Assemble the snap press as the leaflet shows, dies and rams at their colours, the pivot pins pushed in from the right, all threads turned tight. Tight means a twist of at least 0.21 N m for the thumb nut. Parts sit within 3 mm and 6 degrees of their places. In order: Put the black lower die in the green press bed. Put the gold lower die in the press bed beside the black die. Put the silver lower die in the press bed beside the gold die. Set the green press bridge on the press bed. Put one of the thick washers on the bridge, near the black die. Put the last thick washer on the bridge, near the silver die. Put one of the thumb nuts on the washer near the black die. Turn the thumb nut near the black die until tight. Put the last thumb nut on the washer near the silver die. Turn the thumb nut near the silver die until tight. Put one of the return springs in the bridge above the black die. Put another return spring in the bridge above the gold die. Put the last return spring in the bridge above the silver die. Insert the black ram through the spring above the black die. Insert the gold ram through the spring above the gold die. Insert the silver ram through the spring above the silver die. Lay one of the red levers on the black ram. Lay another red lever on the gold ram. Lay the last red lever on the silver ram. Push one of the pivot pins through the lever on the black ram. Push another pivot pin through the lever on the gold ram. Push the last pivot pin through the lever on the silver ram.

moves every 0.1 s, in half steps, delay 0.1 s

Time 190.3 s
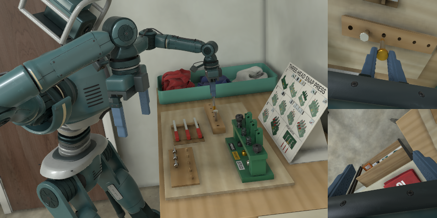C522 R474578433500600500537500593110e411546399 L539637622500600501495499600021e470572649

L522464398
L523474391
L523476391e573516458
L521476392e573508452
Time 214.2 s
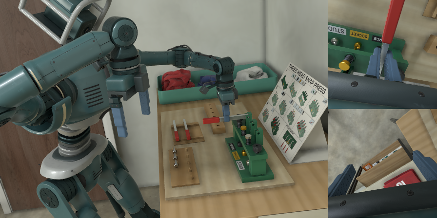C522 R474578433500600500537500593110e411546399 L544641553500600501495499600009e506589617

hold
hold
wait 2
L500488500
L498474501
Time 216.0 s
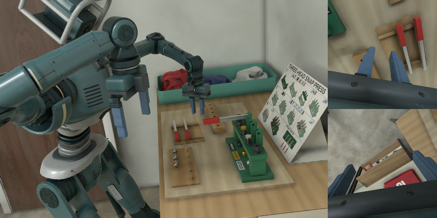C522 R474578433500600500537500593110e411546399 L516645586500600501410500543028e478577646

L445546569500434500500
L455544556500444500500
L466546542500460500500
L477546526500478500500
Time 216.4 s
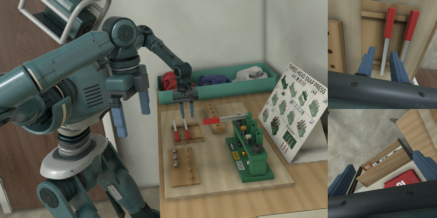C522 R474578433500600500537500593110e411546399 L505655599500600501400500500028e464567651

L489540514500490500500
L498532505
L501518502
hold
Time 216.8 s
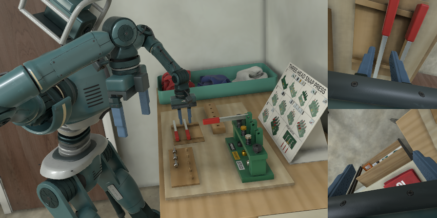C522 R474578433500600500537500593110e411546399 L503663602500600500400500493028e464567651

hold
L499500498
hold
L500504500
L500512500
L500524500
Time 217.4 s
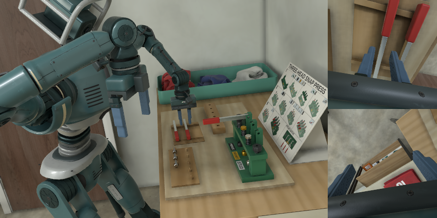C522 R474578433500600500537500593110e411546399 L503664602500600500400501493028e464568651

L500534500
L498532501
L500526500
L500516500
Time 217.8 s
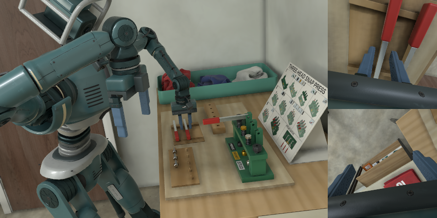C522 R474578433500600500537500593110e411546399 L503671602500600501400500493028e467570650

L500506500
hold
L500500500501500502471
L500500500
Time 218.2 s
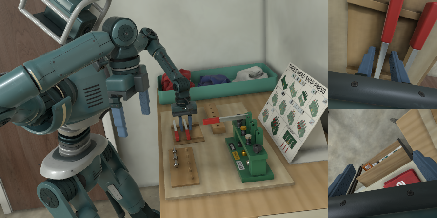C522 R474578433500600500537500593110e411546399 L503671602500600501400500493028e468571650

hold
hold
hold
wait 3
L500486500
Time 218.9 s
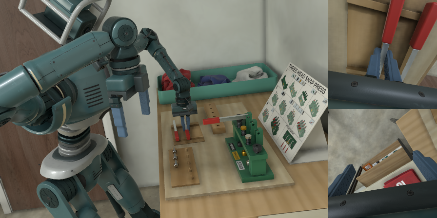C522 R474578433500600500537500593110e411546399 L503671602500600501400500493009e468571650

L501470497
L505448487500508500500
L513432470500520500500
L524426445498536501500
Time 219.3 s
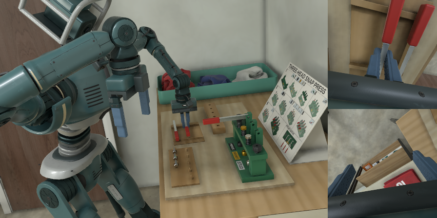C522 R474578433500600500537500593110e411546399 L504666601500600501400500495009e466569650

L531434427497550503500
L536438415498558505500
L538438415499560503500
L537438413499558503500
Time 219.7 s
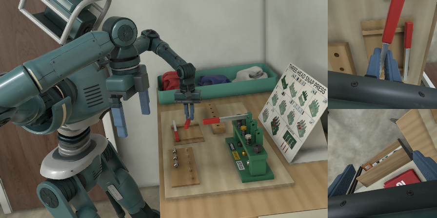C522 R474578433500600500537500593110e411546399 L511649584498600500406498534009e477577646

L536440415499554503500e583532447
L538440415499550503500e586524437
L539444416498550501500
L530462430497556503500
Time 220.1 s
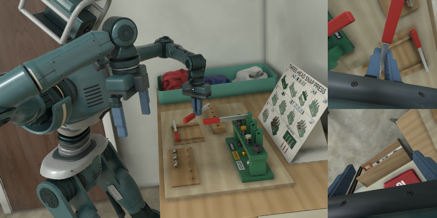C522 R474578433500600500537500593110e411546399 L518638569496600501423496564009e490582637

L527476437495564504500
L532484426495562502500
L541486411495554502500
L541488407496552502500
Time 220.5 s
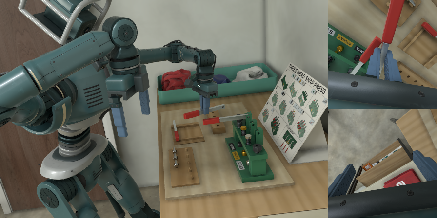C522 R474578433500600500537500593110e411546399 L524631553493600501458497591009e503586623

L536496415496550502500
L526514442496538502500
L515532471496524502500
L515536489
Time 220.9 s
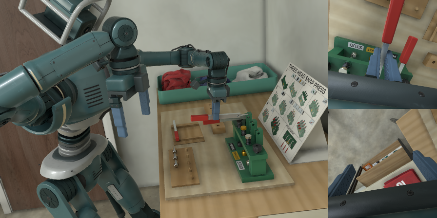C522 R474578433500600500537500593110e411546399 L532631536491600501491498600009e513588606

L521528497499502498500
L522518501
L521510502
L512504501
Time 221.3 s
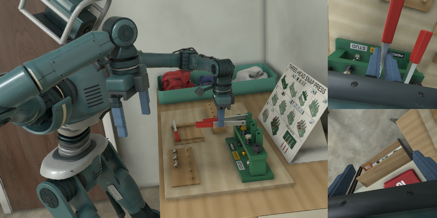C522 R474578433500600500537500593110e411546399 L537637535492600501496499600009e513590604

hold
L501500502
hold
hold
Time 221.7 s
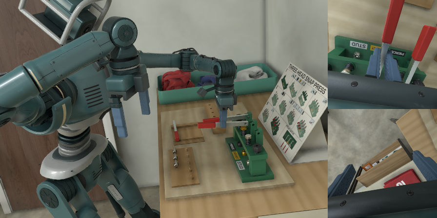C522 R474578433500600500537500593110e411546399 L538638535492600501495499600009e513590604

L504500500
L509502500
L511504500
L511504500
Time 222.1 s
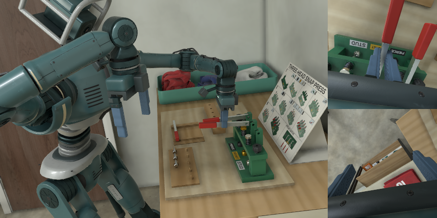C522 R474578433500600500537500593110e411546399 L539638535492600501495499600009e513590603

L507502501
hold
hold
hold
L506502499
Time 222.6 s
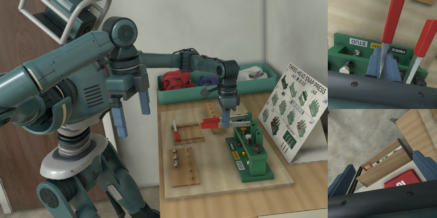C522 R474578433500600500537500593110e411546399 L540639535492600501495499600009e513591603

L513504501
L515504500499500498500
L515502500
L511504500499500494500
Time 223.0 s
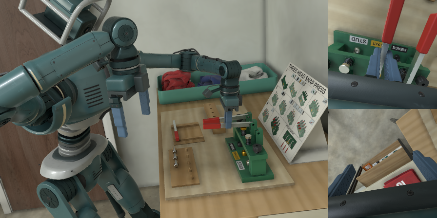C522 R474578433500600500537500593110e411546399 L543639535492600500495499600009e513591602

L508506499500500489500
L506508499501498488500
L506504499500498491500
L504502500500500496500
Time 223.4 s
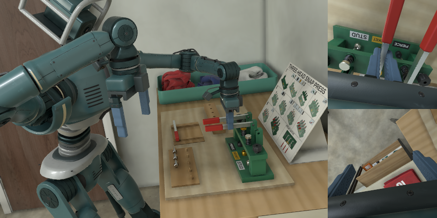C522 R474578433500600500537500593110e411546399 L544641535499600501495499600009e513591603

hold
hold
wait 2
L500500500500500500512
hold
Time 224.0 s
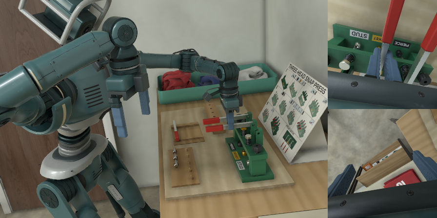C522 R474578433500600500537500593110e411546399 L545641535500600501495499600011e513591603

hold
hold
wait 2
L500488500
L499472503500498500500e502484504
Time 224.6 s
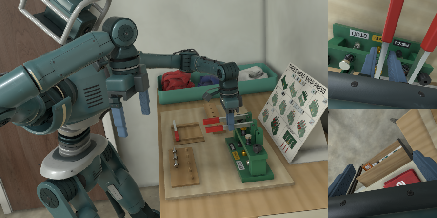C522 R474578433500600500537500593110e411546399 L545641535500600501495499600021e513591603

L490454511500492500500e499476513
L477448528500484500507e494474529
L458466552500466500500
L443490572500450500500
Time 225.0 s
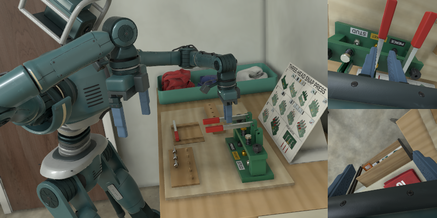C522 R474579433500600500537500593110e411546399 L542632538500600501489499599023e513587606

L433506581501442502500
L429512585501440502500
L431518584501440502500
L432524583501442502500
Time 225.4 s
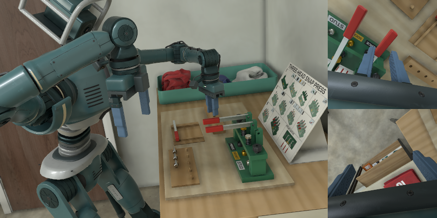C522 R474578433500600500537500593110e411546399 L529632555501600501451500587028e503586624

L432532583501442502500
L432536582500444500500
L435540580500444500500
L435544580501444502500
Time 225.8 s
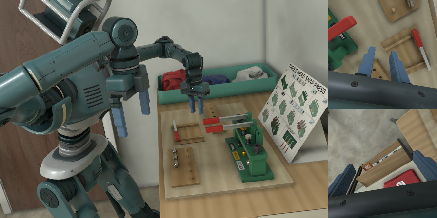C522 R474578433500600500537500593110e411546399 L515638572501600501419500559028e485581641

L438546576501446502500
L436546577500446500500
L438546576500448500500
L442548570500450500500e431452512
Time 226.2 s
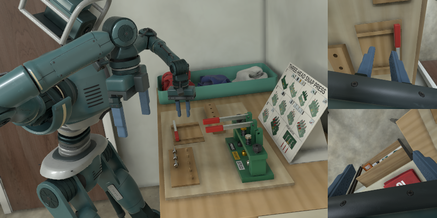C522 R474578433500600500537500593110e411546399 L501648589500600501403500522028e466569650

L458552552500462500500e459476506
L473550532500478500500
L486544517500490500500
L495534509
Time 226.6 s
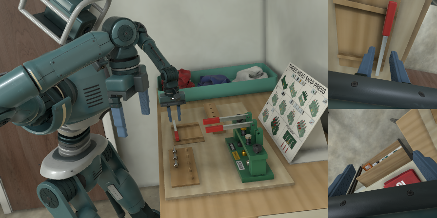C522 R473578433500600500537500593110e411546399 L491658600500600501400500495028e456562652

L499518503
hold
hold
hold
L502508499
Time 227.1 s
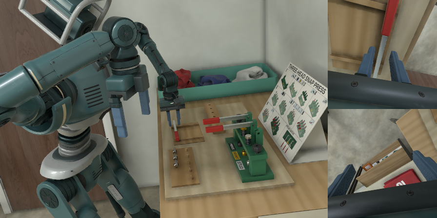C522 R474578433500600500537500593110e411546399 L491663601500600501400501493028e458563652

L502520499
L500530500
L500534500
L500530500
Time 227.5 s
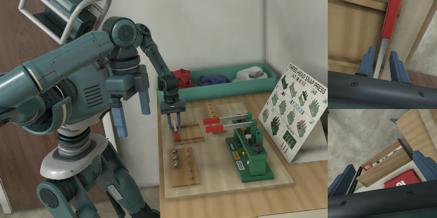C522 R474578433500600500537500593110e411546399 L491669601500600501400500493028e462566651

L500522500
L500510500
hold
hold
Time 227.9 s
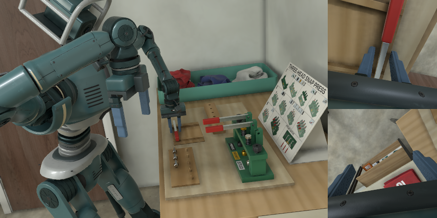C522 R474578433500600500537500593110e411546399 L491672601500600501400500493028e463568651

L500500500501498502471
hold
L502500499500500500500
hold
hold
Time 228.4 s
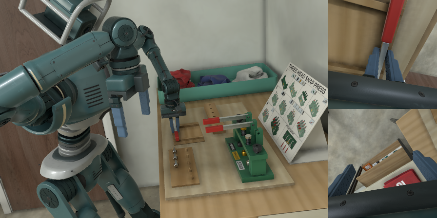C522 R474578433500600500537500593110e411546399 L491672601500600501400500493010e464568651

hold
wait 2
L500486500
L501470497500502500500
L508446483500508500500
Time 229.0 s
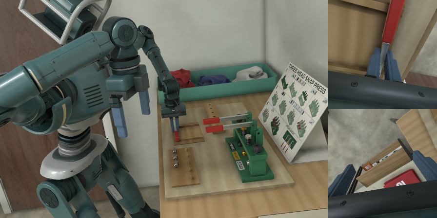C522 R474578433500600500537500593110e411546399 L491670601500600501400500493009e462567651

L516430467500518500500
L529430443499532503500
L540436423499542503500
L544444414499546503500
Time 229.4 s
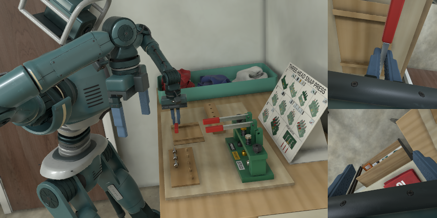C522 R473578433500600500537500593110e411546399 L494657594500600501400500506009e462567651

L545444411499548503500
L544446412499548503500
L544446412499548503500
L545446411497544503500e593532434
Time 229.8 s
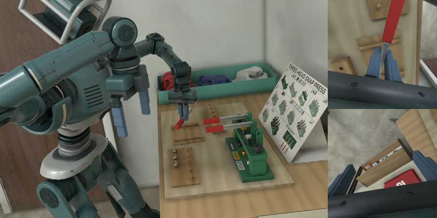C522 R474578433500600500537500593110e411546399 L504645576498600501408497540009e479579645

L545446411496542502500e586524428
L543454417498546501500e579518422
L540466418499554503500
L543478415496556502500
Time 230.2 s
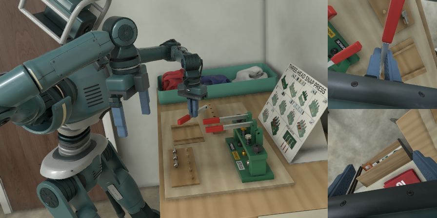C522 R474578433500600500537500593110e411545399 L513634557496600500427496568009e498585629

L547486410495554502500
L551490404496552502500
L551490400496548502500
L549492401496548502500
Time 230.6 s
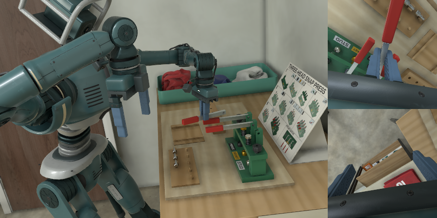C522 R474578433500600500537500593110e411546399 L523631538493600501460496591009e511587610

L546498409494546501500
L536516433496536500500
L525534462497522499500
L519536485497510499500
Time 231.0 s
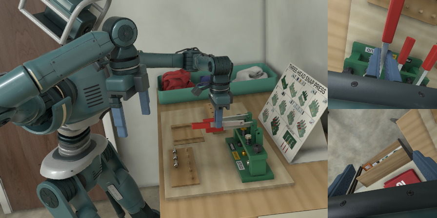C522 R474578433500600500537500593110e411546399 L532631519492600501491498600009e517588590

L521530497
L522520501500500500500
L521510502
L513504501
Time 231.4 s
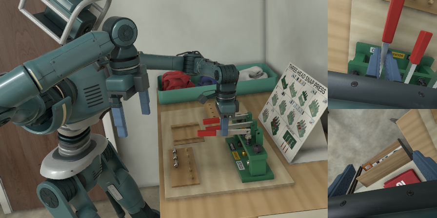C522 R474578433500600500537500593110e411546399 L537637517492600501495499600009e517590588

hold
hold
hold
L503500503
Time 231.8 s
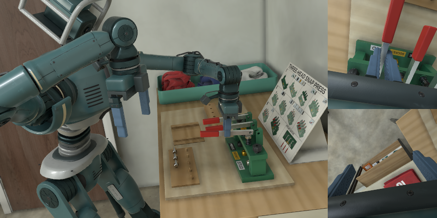C522 R474578433500600500537500593110e411546399 L539638517492600501495499600009e517590587

L506500504e502490504
L509500500e501492502
L509500500
L507504501
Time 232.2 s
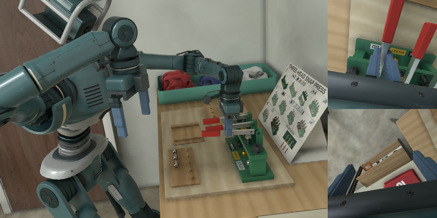C522 R474578433500600500537500593110e411546399 L540638518492600501495499600009e517589587

L507504501
L506502499
hold
hold
